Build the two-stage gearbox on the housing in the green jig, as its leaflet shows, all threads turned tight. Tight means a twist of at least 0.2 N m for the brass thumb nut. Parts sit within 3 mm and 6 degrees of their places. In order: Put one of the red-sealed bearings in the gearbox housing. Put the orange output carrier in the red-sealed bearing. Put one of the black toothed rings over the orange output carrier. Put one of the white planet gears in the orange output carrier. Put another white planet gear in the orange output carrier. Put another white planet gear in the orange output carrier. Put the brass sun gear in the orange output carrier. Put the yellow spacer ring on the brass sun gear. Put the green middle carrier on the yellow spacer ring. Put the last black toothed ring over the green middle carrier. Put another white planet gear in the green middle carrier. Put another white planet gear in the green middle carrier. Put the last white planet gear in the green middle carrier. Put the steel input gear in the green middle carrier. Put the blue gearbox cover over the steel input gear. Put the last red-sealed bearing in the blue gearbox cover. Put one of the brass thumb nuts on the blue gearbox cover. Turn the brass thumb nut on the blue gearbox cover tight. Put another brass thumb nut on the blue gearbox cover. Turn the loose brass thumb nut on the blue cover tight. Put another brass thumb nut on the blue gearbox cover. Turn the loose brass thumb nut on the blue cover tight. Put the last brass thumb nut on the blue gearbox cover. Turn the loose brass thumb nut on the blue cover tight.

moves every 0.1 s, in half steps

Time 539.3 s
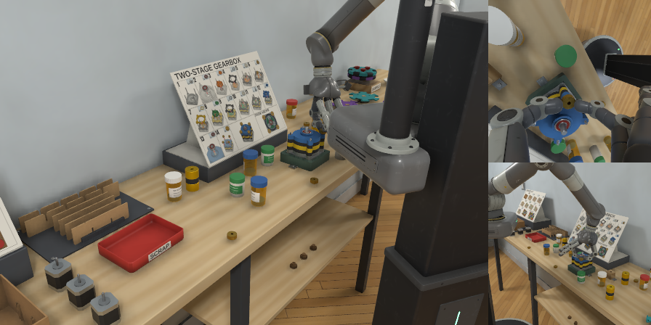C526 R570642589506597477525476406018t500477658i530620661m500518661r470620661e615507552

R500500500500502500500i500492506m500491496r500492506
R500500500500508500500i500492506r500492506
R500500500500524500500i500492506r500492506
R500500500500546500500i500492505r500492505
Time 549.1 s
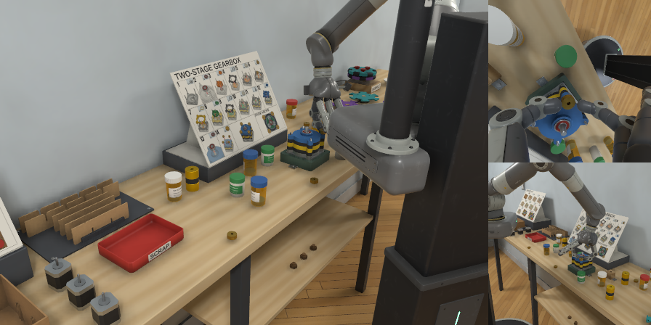C526 R570642589506597477526476406025t500475658i530625657m500523660r470619662e616509552

R500500500r500503497
Rt500501500m500499500r500506494
Rt500505500m500494500r500507494
hold
Rt500499500m500494500
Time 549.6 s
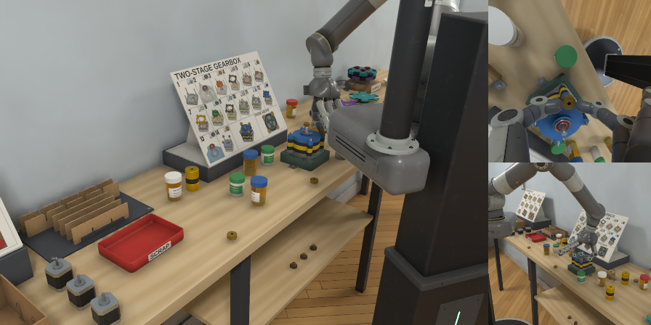C526 R570643589506597477525476406020t500476658i530625657m500520661r470621660e616509552

Rm500494499
Rt500504497i500498501m500493496r500499500
Rt500504498i500496503m500496497r500498502
Rt500506498i500495504m500495497r500498502
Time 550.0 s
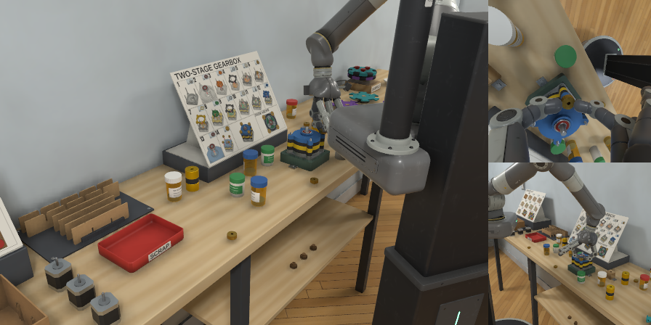C526 R570643589506597477525476406018t500476658i530622659m500517660r470621660e616509552

R500500500500504500500m500493497r500499500
R500500500500508500500t500506498i500496503m500492496r500499501
R500500500500514500500i500496504m500491496r500498501
R500500500500530500500t500506497i500496504m500490495r500495504
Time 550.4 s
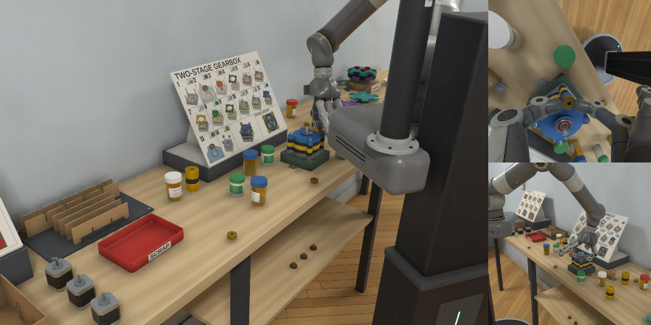C526 R570643589505597476519476405018t500477658i530618662m500518661r470620661e617509552

R500500498500548500500t500507497i500495503r500496503
R500500498500570500500i500500499m500489494r500495504
R500500498500590502500i500501499m500488494
R500500500500598502500t500508496i500498502m500487493r500497502
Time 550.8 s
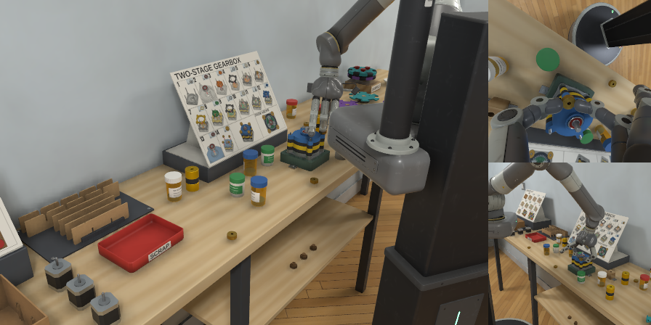C526 R570643589492597477469476408018t500477658i530616664m500518661r470614666e621507550

R500500500500600500500
R500500500500600500500t500509495i500495503m500486492r500498501
R500500498500600500500i500498501m500485492r500497502
R500500498498600500500t500510495i500498501m500484491r500497502
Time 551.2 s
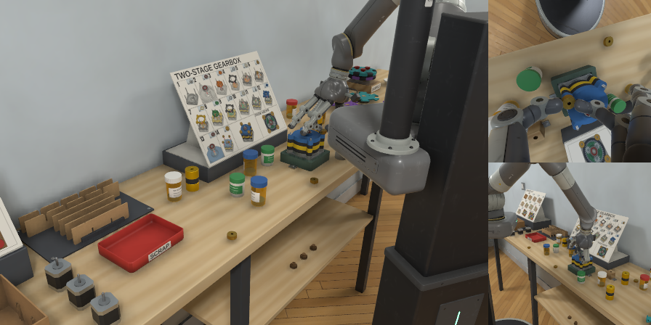C526 R570643589480597488418476448018t500477658i530611668m500518661r470612667e622500545

R500500498498600500500i500498501r500497502
R500500498500600500500t500511495i500497502m500483491
R498500498500600500500i500497502m500482490r500498501
R498500498500596500500
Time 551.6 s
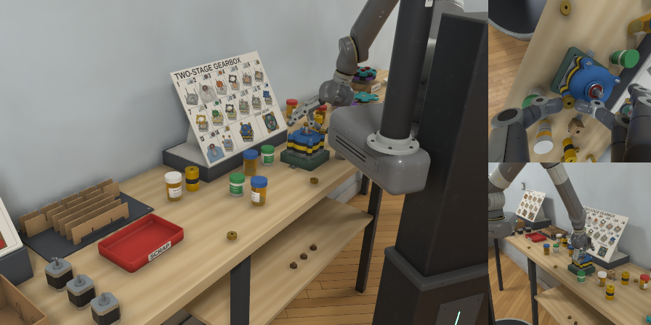C526 R570643589476597506405476521017t500477658i530609669m500518661r470609669e613491539

R498500498500594500500t500512494i500498501m500481489r500498501
R498500500500584500500i500498501m500480488r500498501
R498500500500568500500t500513493i500498501m500479487r500497501
R500500500500548500500
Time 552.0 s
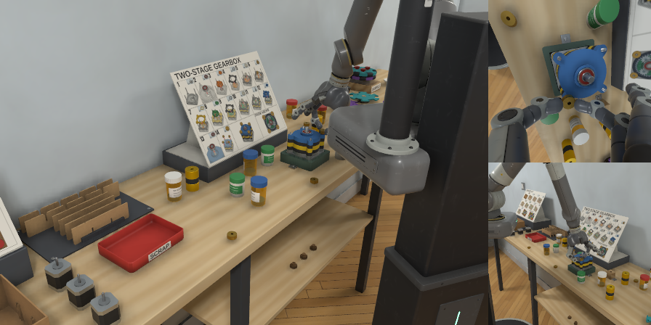C526 R570643589486597520445475579017t500477658i530606671m500518661r470605671e595486536

R500500500500522500500t500514493i500498501m500478486r500498501
hold
Rt500515492i500497502m500476485r500498502
hold
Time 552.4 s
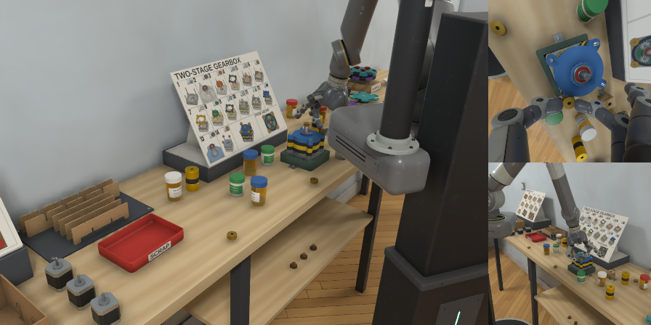C526 R570643589488597522453475585017t500477658i530604672m500518661r470604672e592486535

Rt500509496i500499501m500486492r500499501
R500500500500498500500t500501500i500501499m500498500r500501499
R500500500500492500500t500499500m500501500
R500500500500482500500t500497500m500503500
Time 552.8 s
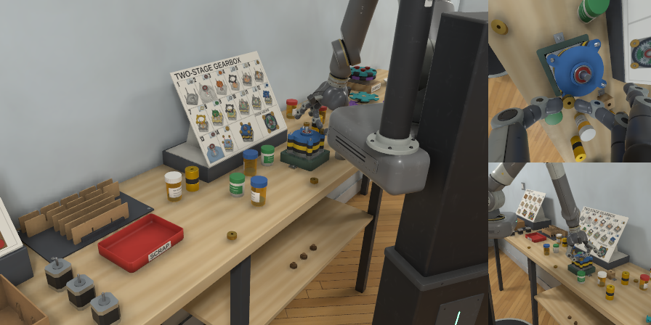C526 R570642589488597521450475583018t500477659i530603672m500518661r470603672e593486535

R500500500498464500500t500496500m500505500
R500500502498440500500m500504500
R502500502500422500500t500499500i500508495m500503500r500508495
R502500502500410500500t500501499i500513492m500501499r500513492
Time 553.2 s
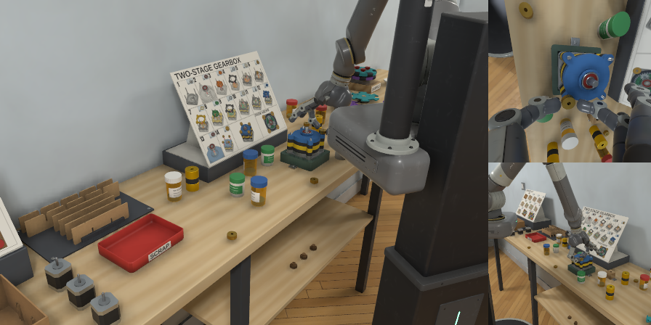C526 R570643589481597514420476555025t500474658i530605670m500522661r470605670e605489538

R500500502500402502500i500513491r500516489e581536522
R500500502498396502500i500511492r500511492
R500500500498394500500t500501500i500509493r500508494
R500502502500394500500
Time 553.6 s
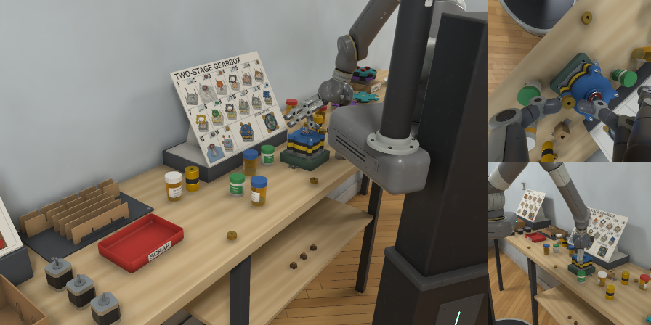C526 R570642589477597496405476482025t500475658i530621660m500523660r470622659e620497543

R498502500500396500500r500502498
R498500500498396500500r500501499
R498500500498392498500i500501499
R498502500500390498500
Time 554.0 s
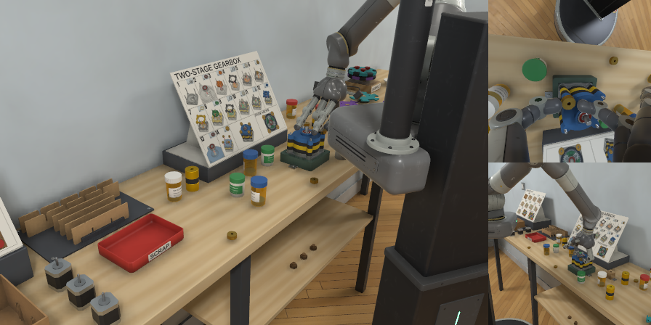C526 R570642589487597480449476418024t500475658i530624658m500523660r470624657e623506548

R496502501500390498500
R496500501500400498500
R498500498500420498500
R500500498500446498500
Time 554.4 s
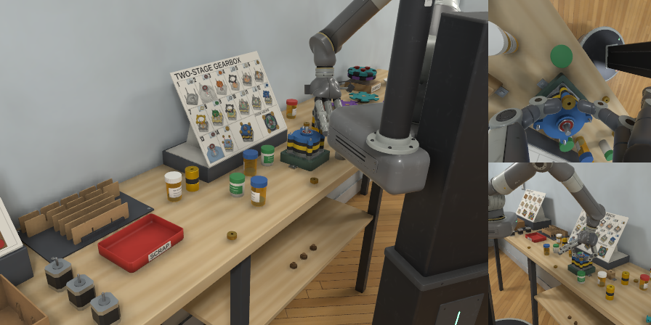C526 R570643589504597477519476405024t500475658i530625657m500523660r470625657e618509552

R500498498500476498500
hold
R498500500
hold
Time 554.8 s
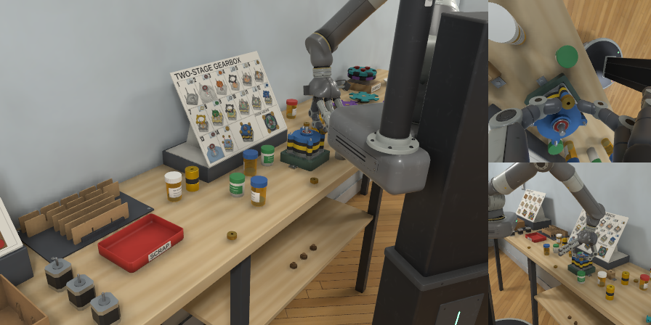C526 R570642589507597477529476407024t500475658i530625657m500523660r470625657e616509553

Rt500505500m500495500
hold
Rt500501500m500495500
Rt500499500m500495500
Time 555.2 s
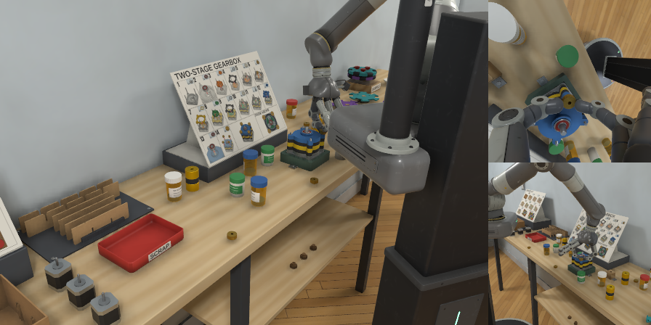C526 R570643589507597477528476407018t500477658i530625657m500519660r470625657e616509553

Rt500501499m500496498
Rt500509495i500495504m500486492r500496504
Rt500516491i500493506m500477485r500493506
Rt500519489i500492506m500472481r500493506
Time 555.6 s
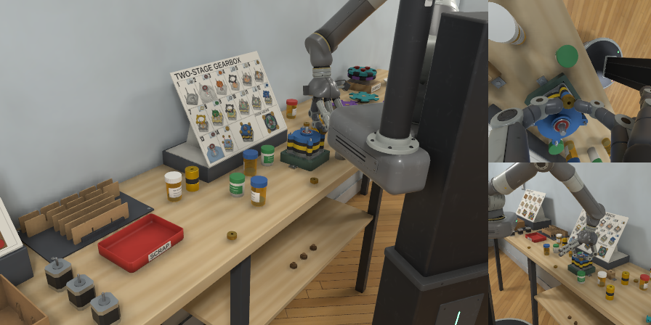C526 R570643589507597477528476407017t500477658i530621660m500517661r470622660e616509553

Ri500492506r500492506
R500500500500502500500t500520489i500492506m500470480r500492506
R500500500500506500500i500492505r500492506
R500500500500512500500i500492505r500492505
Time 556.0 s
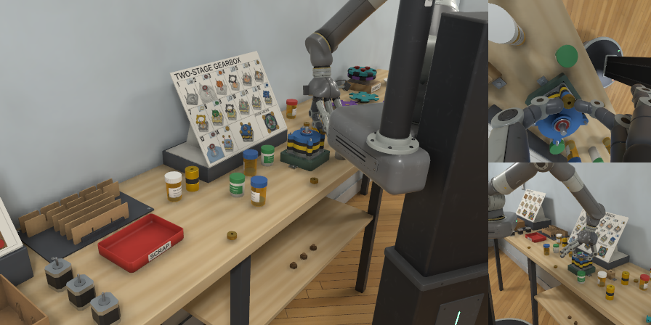C526 R570642589507597477526476407016t500478658i530611667m500518661r470612667e616509553

R502500500500526500500i500492505m500470479r500492505
R502500500500546500500i500492505r500494504
R502500498500562500500i500492505r500493504
R502500498500572500500i500492504r500496502
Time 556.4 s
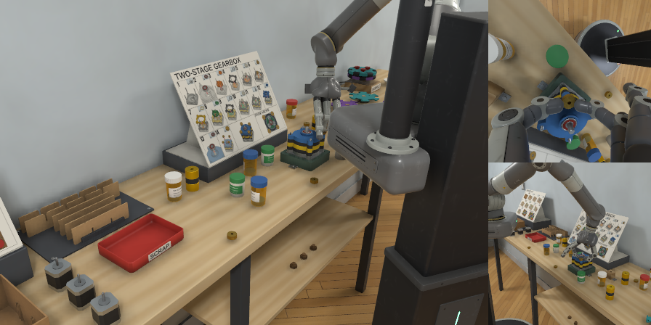C526 R570642589501597476502476403016t500478658i530602673m500518661r470605672e619508551

R500500500498576500500
R500500500498578500500r500498501
R500500500500578500500i500498501r500497501
R500500498500578500500
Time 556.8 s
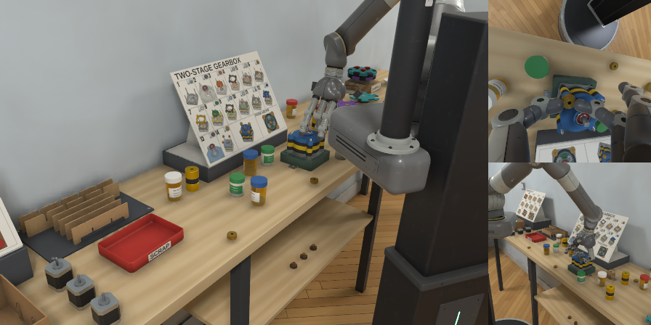C526 R570642589486597481442476422016t500478658i530596676m500518661r470599675e623505548

R500500500500578500500r500497501
R498500500500578500500r500496501
R498500500500578500500
R498500500500578500500
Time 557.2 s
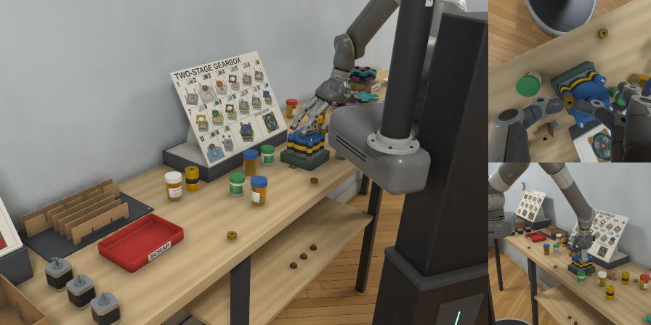C526 R570643589477597492408476469016t500478658i530595676m500518661r470594676e622499544

R498500500500578500500
R498500500500578502500
R498500500498568502500
R496500499498548500500
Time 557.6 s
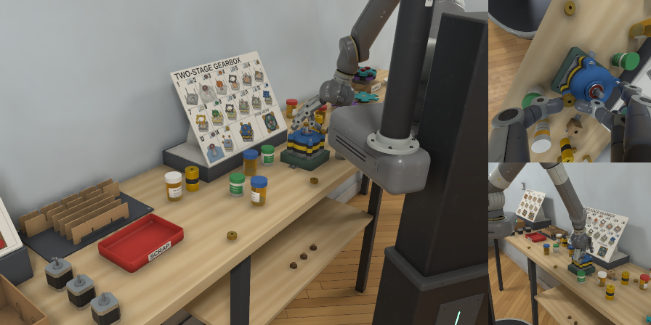C526 R570642590476597506406475522017t500478659i530595676m500518662r470594676e615493540

R495500497498534500500
R495500497500528500500
R493500497500526500500
R493500497500526500500
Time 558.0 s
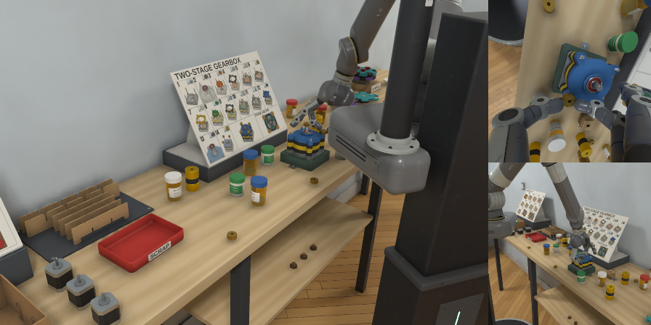C526 R570642590479597511413476543016t500478658i530595676m500518662r470594676e610490539

R493502497498526500500
R493502497498526500500
R498500500500496500500
hold
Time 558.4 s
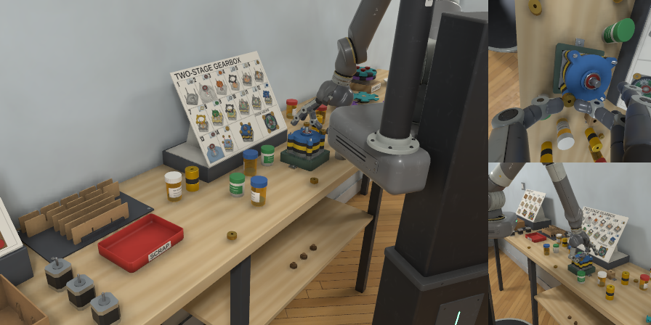C526 R570642590480597513418476552016t500478659i530595676m500518662r470594676e607489538

R500500500
Rm500469477
hold
R498500498500502500500
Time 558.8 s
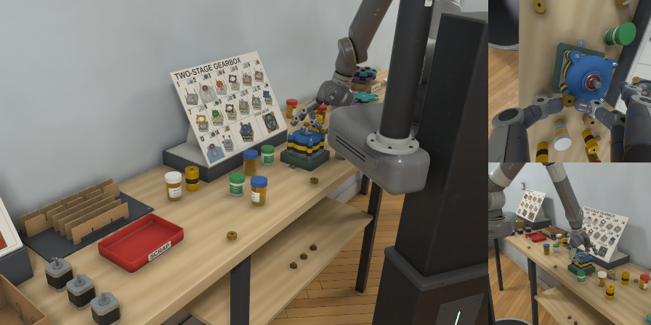C526 R570642590480597513417476550016t500478658i530595676m500518662r470594676e608489538

R496500499500520500500
R493500497500536502500
R493500497500528502500
hold
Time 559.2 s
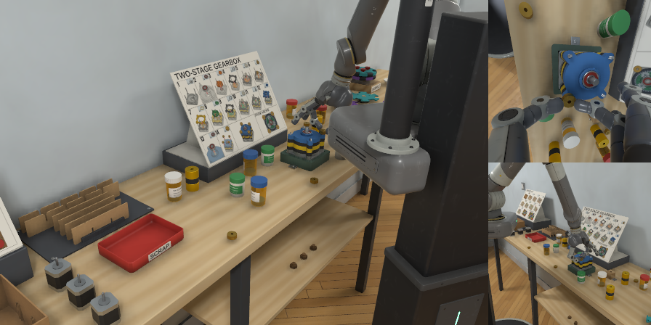C526 R570642589482597516427476564017t500478659i530595676m500518662r470594676e603488537

hold
R500500500500500500500
hold
hold
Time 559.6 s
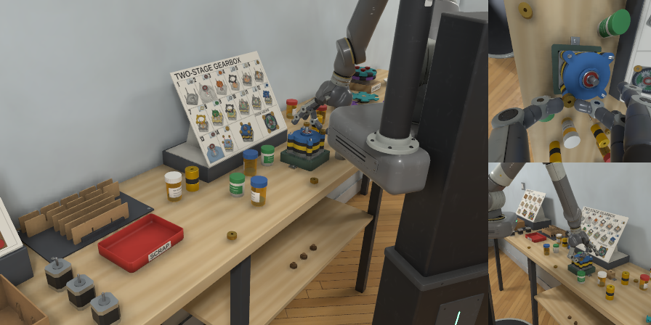C526 R570642589482597516426476563017t500478659i530595676m500518662r470594676e603488537

hold
Rt500516491m500473480
Rt500507497m500487493
Rt500499500m500501500
Rt500498500m500502500
Rt500497500m500504500
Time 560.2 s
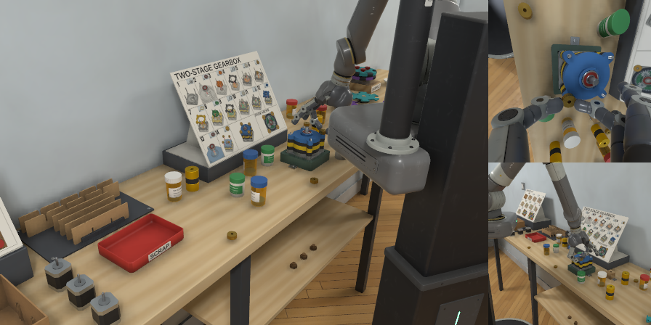C526 R570642589482597516427476564018t500477659i530595676m500518662r470594676e603488537

Rt500495500m500505500
Ri500512494m500505499r500513494
Rt500499500i500517491m500503499r500517491
Ri500517490m500501499r500520488
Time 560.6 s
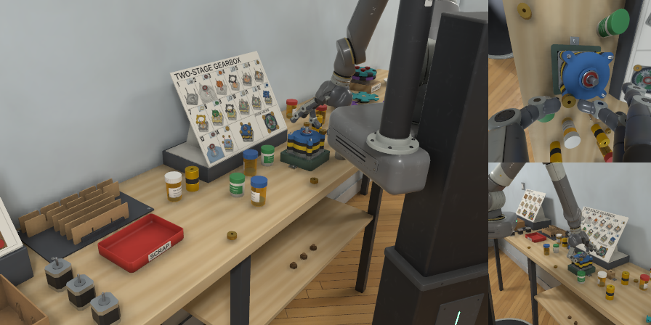C526 R570642589482597516427476564027t500473658i530605672m500524661r470604671e603488537

Ri500515490r500518488
Rt500501499i500512491r500513490
Ri500510492r500508494
hold
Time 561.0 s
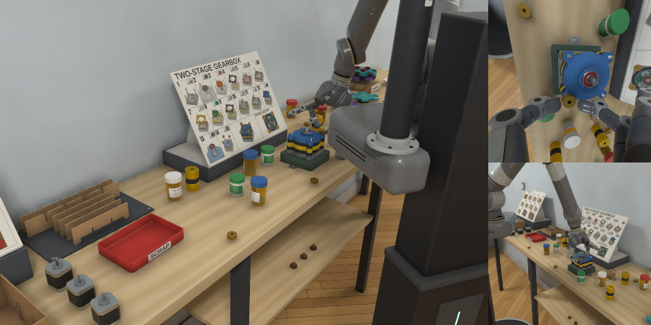C526 R570642589482597516427476564026t500474658i530621660m500523661r470621660e603488537

Ri500503497r500505496
hold
Rt500499500i500501498m500501499r500502498
R494486489i500504496
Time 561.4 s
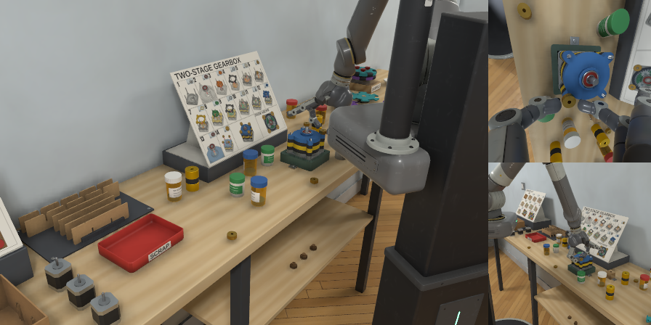C526 R570642589482597516427476564026t500474658i530621660m500524660r470625657e603488537

R489472474500498500500
R482470446500492498500i500505496
R475476419497486496500i500505496
R469488400497482496500i500503497
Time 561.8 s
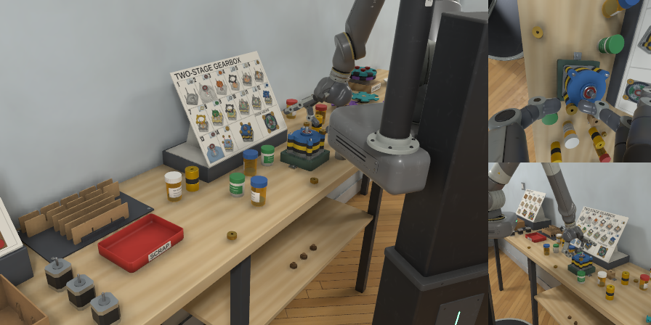C526 R566637578482597514423477560027t500474658i530625657m500524660r470625657e600481529

R467500388497480496500
R467522390497482496500
R469544398498482498500
R478566423496486499500i500503497
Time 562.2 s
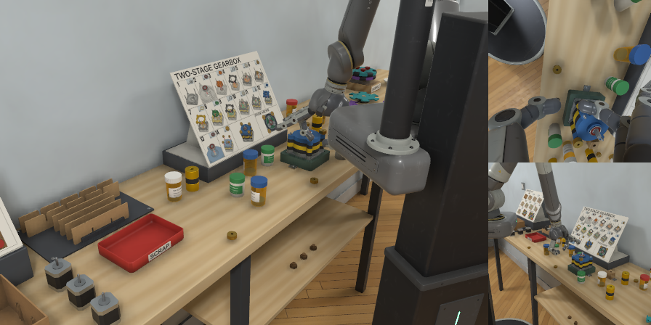C526 R559641554483598511415479548027t500474657i530622659m500524660r470625657e591479526

R487580452498492498500
R494574477
R496556491500498500500
R499530496
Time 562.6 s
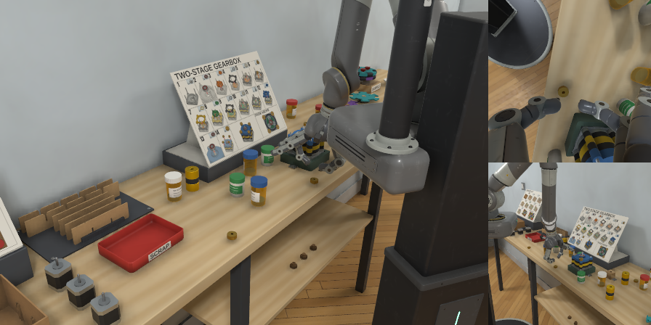C526 R557657547483598509413481545027t500474657i530622659m500524660r470625657e582491539

R502508500500500500500
hold
hold
hold
hold
